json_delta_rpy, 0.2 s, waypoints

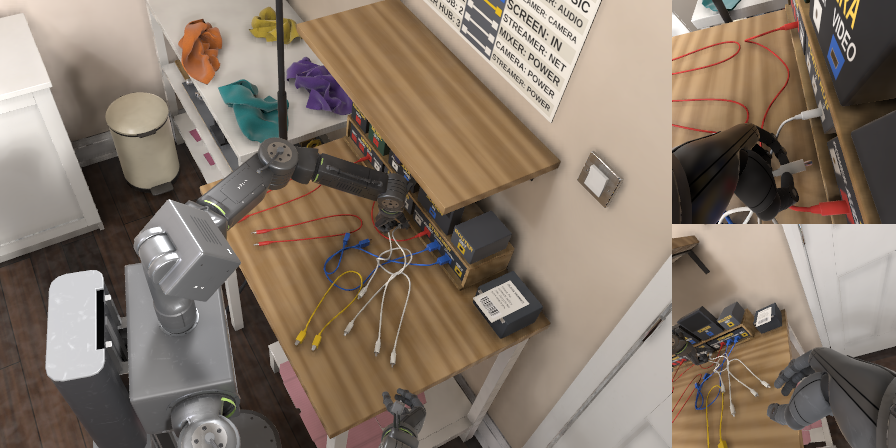R 429 -122 190, -21 86 -47, 91 1 -40, 18, tips 13 24 105, 20 55 105, 6 54 106, -8 34 55, -18 33 50. L 617 389 38, 54 -26 -80, 51 -65 56, 2, tips 14 -28 90, 18 -46 92, 6 -38 52, -8 -36 47, -18 -35 43. Base. Camera 149 -596 1395, 17 60 -78, 97 -23 4

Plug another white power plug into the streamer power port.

{"right": {"position": {"x": -0.1, "y": 0.0, "z": 0.1}, "grip": 0.23, "thumb": {"thumb_x": -0.2, "thumb_y": -0.1, "thumb_z": 0.0}, "middle": {"middle_x": 0.0, "middle_y": 0.1, "middle_z": 0.0}, "ring": {"ring_x": 0.0, "ring_y": -0.1, "ring_z": 0.0}, "little": {"little_x": 0.7, "little_y": 0.0, "little_z": -0.9}}, "left": {"position": {"x": 18.2, "y": 4.8, "z": -16.6}, "rotation": {"roll": 0.1, "pitch": -0.2, "yaw": 0.1}, "grip": 0.01, "thumb": {"thumb_x": 2.0, "thumb_y": -10.8, "thumb_z": -4.7}, "index": {"index_x": -0.7, "index_y": 10.6, "index_z": -6.3}, "middle": {"middle_x": 0.0, "middle_y": 0.5, "middle_z": 0.6}, "ring": {"ring_x": -0.4, "ring_y": 1.5, "ring_z": 0.8}, "little": {"little_x": 0.7, "little_y": 1.0, "little_z": 0.7}}, "base": {"forward": -0.1, "left": 0.0, "turn_left": 0.0}}
